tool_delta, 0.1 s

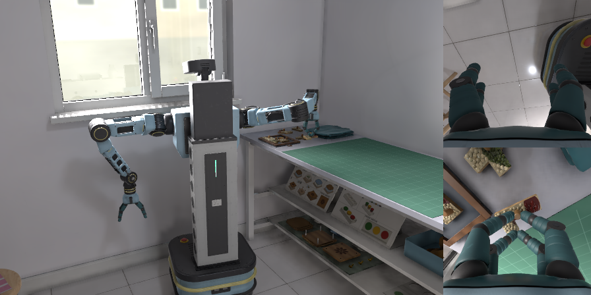R 499 554 2170, 1 100 0, 99 -1 -17, 7, tips 19 -11 131, 19 12 131, -19 6 130, -19 -5 130. L -490 907 1874, 0 100 0, 97 0 26, 112, tips 19 66 131, 19 -66 131, -19 -66 131, -19 66 131. Base. Camera 1365, -1 28 96, 100 2 0

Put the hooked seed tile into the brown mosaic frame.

R524446486501499546493t500507497i500488495m500491496r500509495 L500500500 B500500500
